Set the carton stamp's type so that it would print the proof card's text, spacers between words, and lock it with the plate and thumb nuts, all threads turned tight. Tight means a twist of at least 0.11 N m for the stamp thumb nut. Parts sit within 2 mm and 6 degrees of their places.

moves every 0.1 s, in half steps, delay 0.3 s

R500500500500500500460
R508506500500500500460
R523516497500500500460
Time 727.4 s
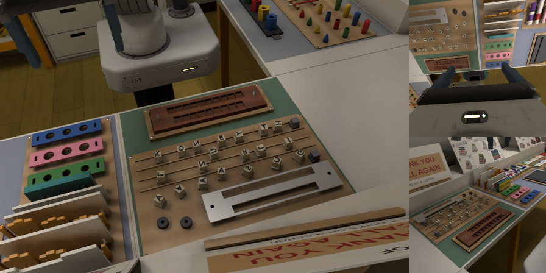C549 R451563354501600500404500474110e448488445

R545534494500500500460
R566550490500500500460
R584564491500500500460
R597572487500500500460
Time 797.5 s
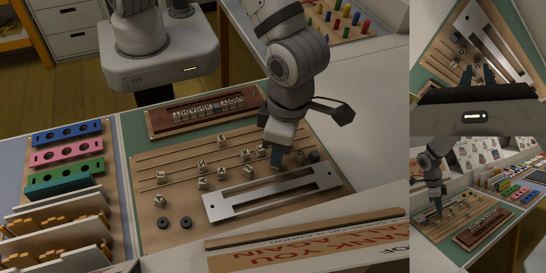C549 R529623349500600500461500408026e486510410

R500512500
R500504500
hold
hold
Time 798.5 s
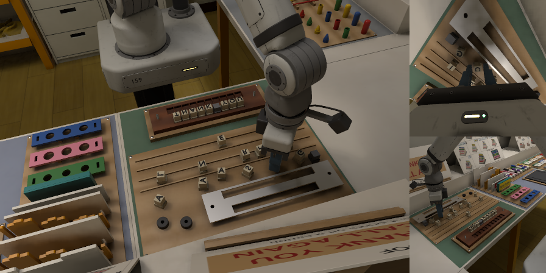C549 R529628349500600500461500408026e487512408

hold
R500486500
R500464500
R495452505500508500500
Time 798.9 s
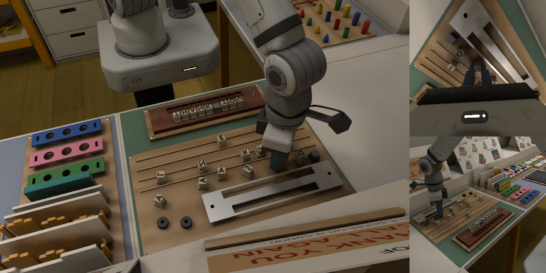C549 R529628349500600500461500408014e487512408

R485456511500520500500
R470466522500536500500
R456478533500554500500
R441486542500572500500
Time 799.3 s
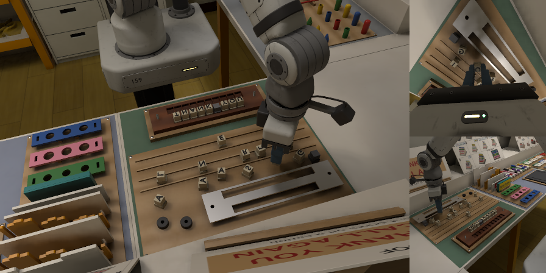C549 R529622350500600500459500409014e485510411

R432494548500586500500
R427496551500592500500
R424498552500592500500
R426498553500592500500
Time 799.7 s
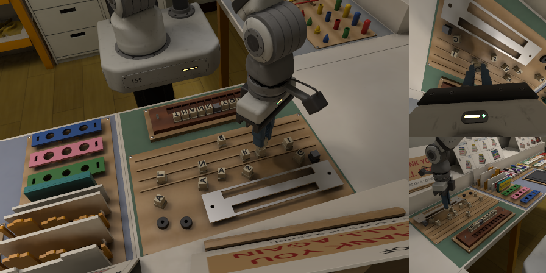C549 R518616358501600500422500437014e476501420

R426500555500594500500
R426500555502594500500
R424498552502594500500
R424498552502594500500
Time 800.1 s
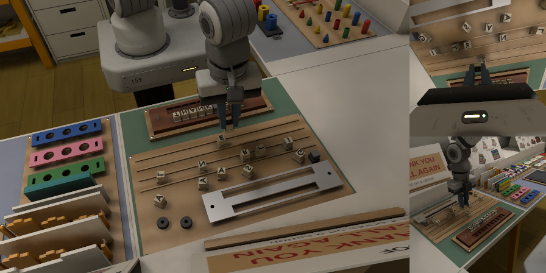C549 R504616368501600499400501492014e469496427

R426500553500594500500
R431502550500588500500
R439506543502576500500
R451510534502560502500
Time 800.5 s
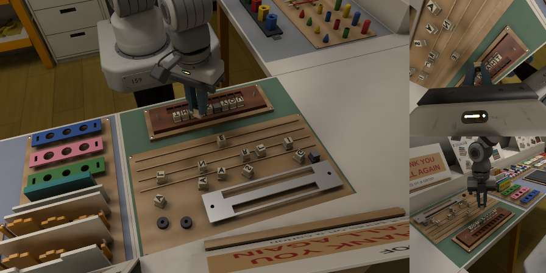C549 R486616381501600500424501565014e458490440

R466512523500544502500
R480512514500526500500
R492512506
R498510502
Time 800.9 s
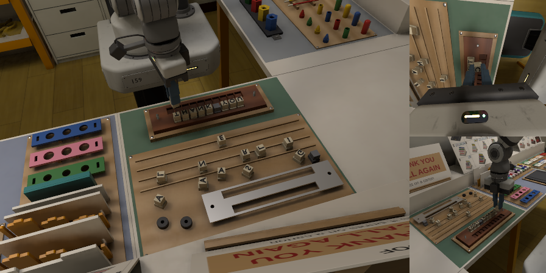C549 R475618389501600500463501593014e454488445

R500506500
hold
hold
R500508500
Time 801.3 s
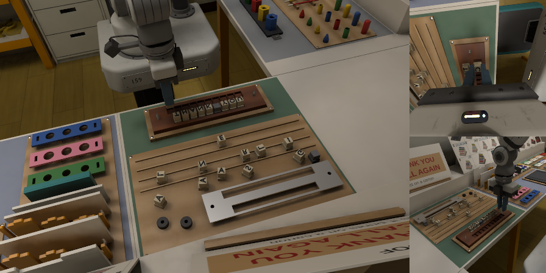C549 R473620391501600500474500597014e454488444

R500516500
R500516500
R500514500
R500512500
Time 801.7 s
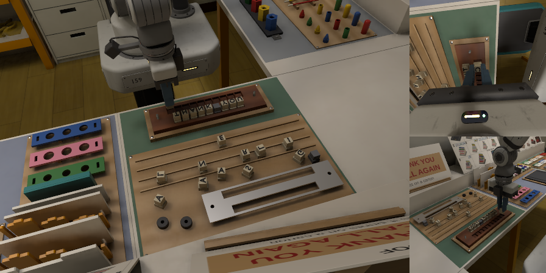C549 R473621391501600500474501596014e454489443

R500510500
R500510500
R500510500
R500506500
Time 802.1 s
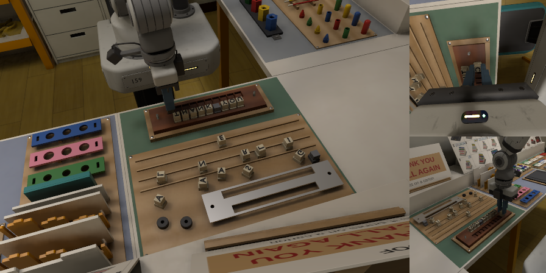C549 R473624391501600500474501596014e455489440

hold
hold
R500500500
hold
